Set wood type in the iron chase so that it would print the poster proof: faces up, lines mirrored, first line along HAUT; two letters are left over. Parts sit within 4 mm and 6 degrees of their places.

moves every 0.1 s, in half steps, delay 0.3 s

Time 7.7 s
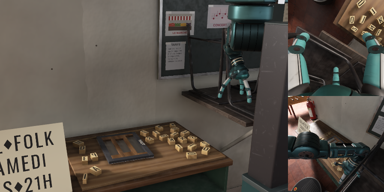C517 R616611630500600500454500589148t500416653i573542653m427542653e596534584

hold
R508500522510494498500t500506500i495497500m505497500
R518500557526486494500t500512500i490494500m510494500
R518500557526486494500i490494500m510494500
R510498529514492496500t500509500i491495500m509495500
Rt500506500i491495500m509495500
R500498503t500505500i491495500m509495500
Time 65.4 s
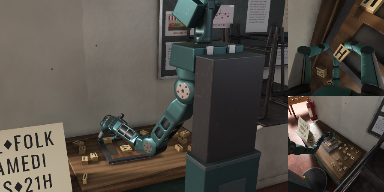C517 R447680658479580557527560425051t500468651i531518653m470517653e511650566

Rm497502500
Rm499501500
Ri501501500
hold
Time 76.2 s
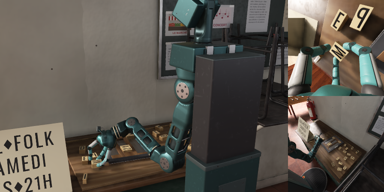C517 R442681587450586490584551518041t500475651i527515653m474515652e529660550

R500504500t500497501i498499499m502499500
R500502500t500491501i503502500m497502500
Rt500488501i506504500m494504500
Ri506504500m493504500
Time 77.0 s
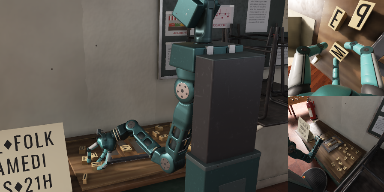C517 R442684587450586490584551518053t500465652i530517653m470517652e529660549

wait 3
R500484500
R500468500
R500458500504496498500
R499458502511494493500t500497500i502501500m498501500
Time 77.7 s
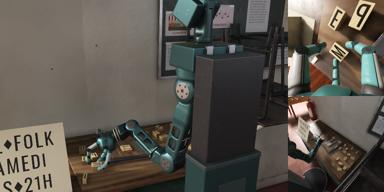C517 R442683587451586490584551518060t500462652i533519653m467519652e529660549

R499470504523486482500t500495500i504502500m496502500
R498484506535478474500
R498494506545470465500
R498500506553466458500
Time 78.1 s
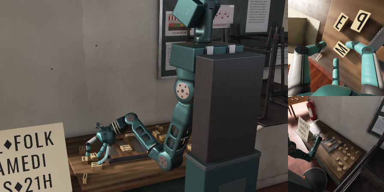C517 R442675587454589493585546524062t500461652i534520653m466519652e527659552

R498502506549466457500
R498504506540470461500
R499502504529480472500
R500500503517488483500
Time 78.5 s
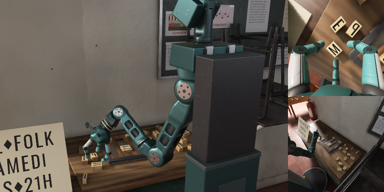C517 R442674589478596519584509554069t500457652i537521653m463521652e517656555

R502500501508494491500
hold
hold
hold
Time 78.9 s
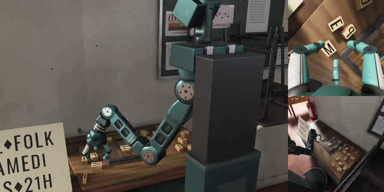C517 R442675590492593535575483564069t500457652i537521653m463521652e509653554

hold
R498514499
R496526499
R497532497
R497532497
R498526499
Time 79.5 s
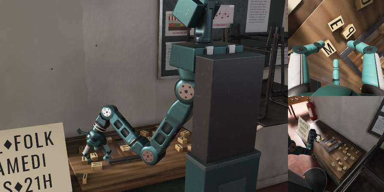C517 R443675590492593535575482564069t500457652i537521653m463521652e509653554

R500518500t500503500i497499500m502499500
Rt500508500i493496500m507496500
R500504500t500512500i490494500m510494500
Rt500503499i496498499m504498499
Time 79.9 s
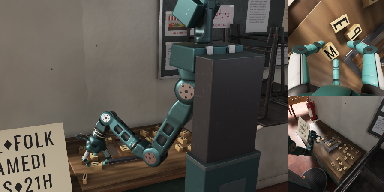C517 R442682590493593535575482564069t500457652i537521653m463521652e511654552

Rt500503499i496497499m505497499
hold
Rt500505499i496498499m505497499
hold
